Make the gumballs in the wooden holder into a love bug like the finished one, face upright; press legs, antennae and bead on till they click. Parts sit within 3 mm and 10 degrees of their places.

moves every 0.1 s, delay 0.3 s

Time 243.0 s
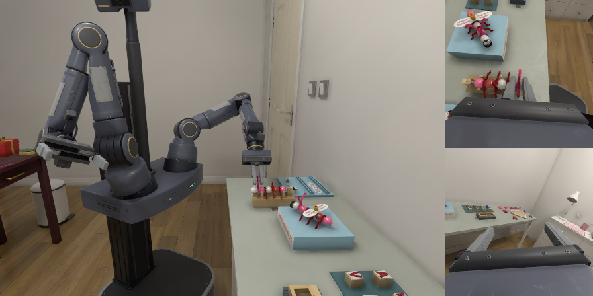C515 R417543378571507430438458433110e399468442 L533589452502577436400500498016e526522564

R506502499503497502497 L501491501
R515505497507494504491 L503484502501500500500
R526508495511491506500 L510484504503500500500
R535512494515487508485 L519489507505500501500
R545515496518484510500 L528495510506500501500
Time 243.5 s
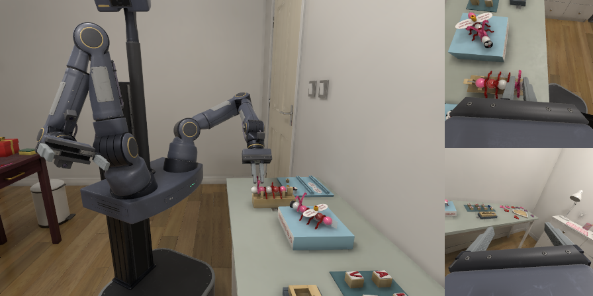C515 R420544377574512433442459429106e400468445 L534586452502578437400500498016e525521564

R554517499520481512489 L534500512508500500503
R561518505521480514500 L539504514509500500500
R564518512521479514488 L542507515510500500500
R568518522519479514500 L544508516510500500500
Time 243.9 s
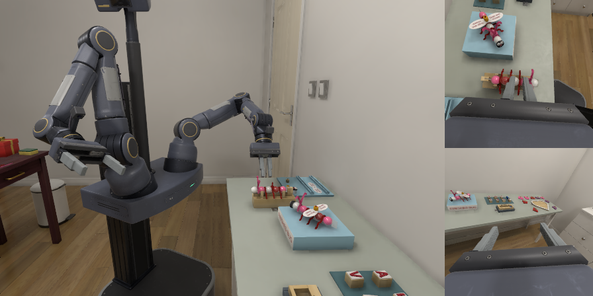C515 R439550375583537458466473410080e399469450 L545584456501583444400500498016e526522564

R570517529517480513489 L543507516511499500500
R569515538514481511500 L543507517510499500500
R565514544511483510491 L542507516510500500500
R562513550508485508500 L542507517510500500500
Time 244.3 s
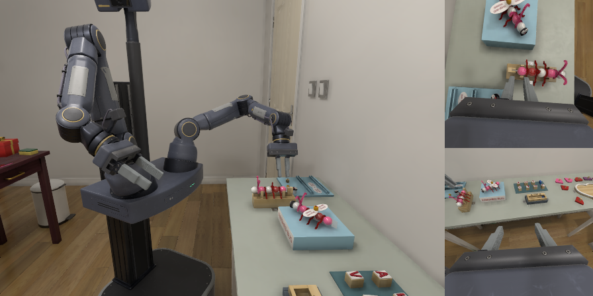C515 R463557381580559492494494400061e396468441 L561587462500589455400499498019e529524560

R558511553505487506492 L542506516510499500503
R551509552502490504500 L539506515510499500500
R545507550501492503500 L536505514509500499500
R540506548500493502493e538514463 L531504512507500499500
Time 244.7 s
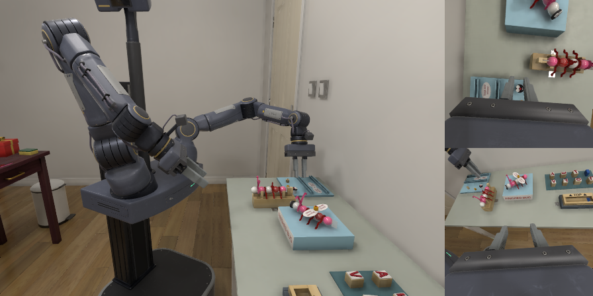C515 R494564402569569521519510402040e398472412 L582590469500595470400499497019e534528549

R534506544499494501500e541509480 L524505510506499500500
R530505541498495501500e543504497 L519505508505499500500
R530505543498495501494 L517506507504500499500
R533505545498495501500 L514508505503500499500
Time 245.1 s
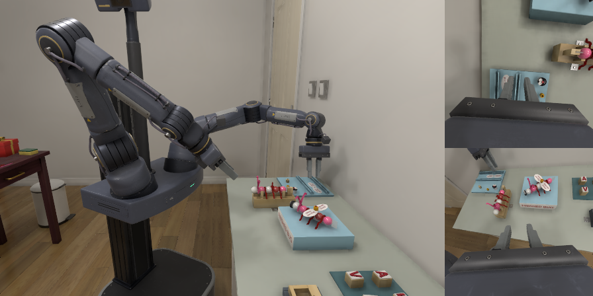C515 R511567421564572527528511405033e412477397 L595592474500598481400499497022e538531539

R535506548497495501493 L510510504503500500500
R537506553497495500500 L506511503502500500500
R542506560496494500493e554502550 L502512501
R545507563496493501500e552506560 L500511501
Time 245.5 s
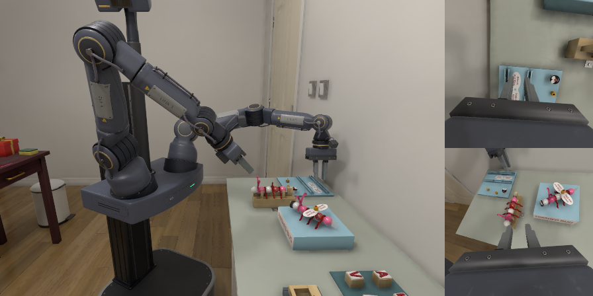C515 R526569439561574529535508407020e432477403 L602596477500599486400499497022e539535532

R545507564496493501496 L499506501
R545511564497493500500 L499502500
R544516563497494500500
R541527556497495501500
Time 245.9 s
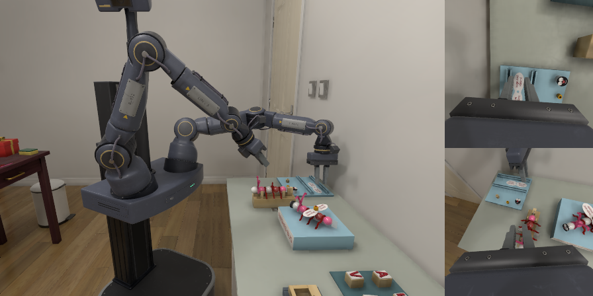C515 R545573465557577530543504410008e453479426 L603601477500599486400500497022e539537532

R538538552498496501500
R531545540499497500500
R522544529500498499503
R514536517500499499503
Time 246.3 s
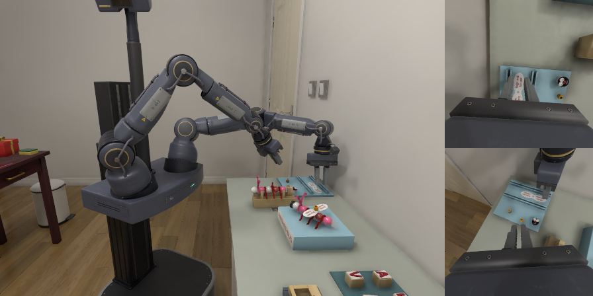C515 R561581486553579531550500413008e467488443 L603601477500599486400500497022e539537532

R508528510501500500503
R504515504501500500503
R501508502501500500503
R500502501500500499495
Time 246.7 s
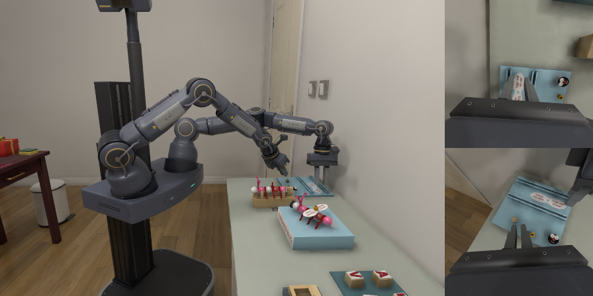C515 R571600498553579531552500414008e480507456 L603601477500599486400500497022e539537532

hold
R499499499500500500500
hold
hold
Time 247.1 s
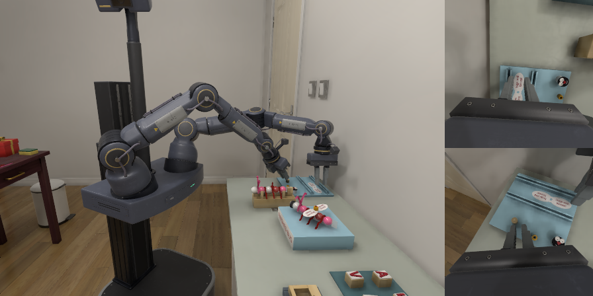C515 R572602499553579532552500414011e481509456 L603601477500599486400500497022e539537532

R498499500
hold
hold
hold
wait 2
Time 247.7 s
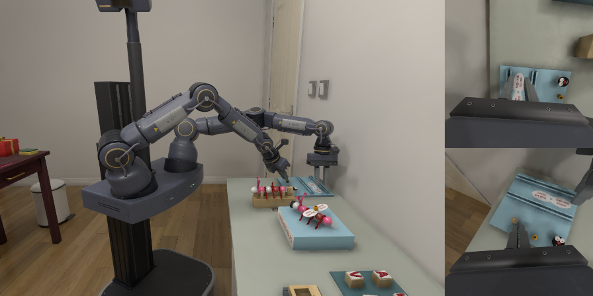C515 R571602499553579532552500414002e482509456 L603601477500599486400500497022e539537532

R498498499 L498498499
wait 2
L498499500
hold
R499501499 L499500499500500500491
R500506499 L499503495
R500511499 L498508491500499500500
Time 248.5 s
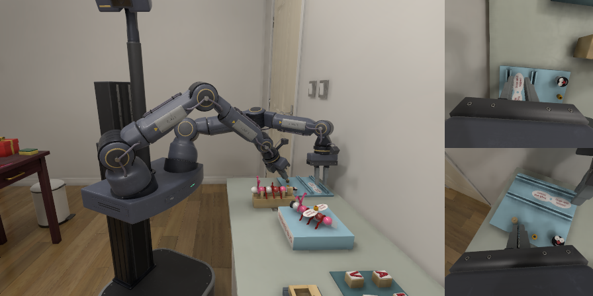C515 R571602498553579532552500414002e481509456 L602601477500599486400500497022e539537532

R500514499 L498511489
R500513500 L499512490500499499500
R499510500 L499512492500499499500
R499507500 L498511493
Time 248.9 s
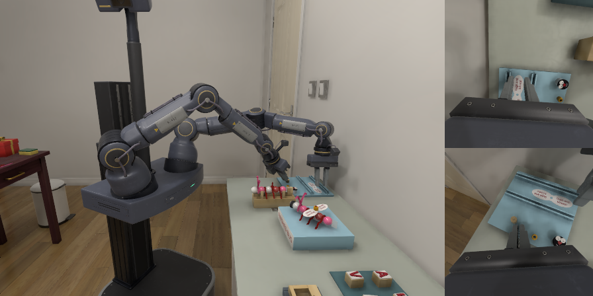C515 R572604498553579532552500414002e482511456 L602603475500599486400499496018e540538530

R498504499500501500500 L498509496
L499506498
hold
hold
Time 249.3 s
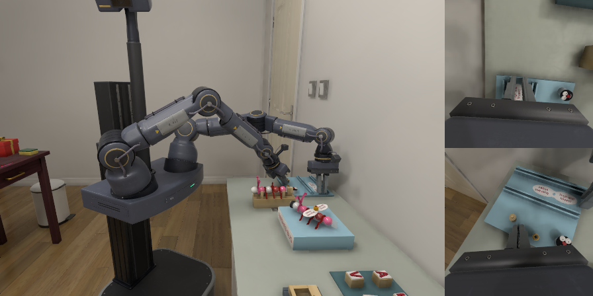C515 R572608498553578532551500414002e484513456 L602608471501599486400500495013e540542527

R498506499 L499501507
R498507499 L498502514
L498502520
L498502521
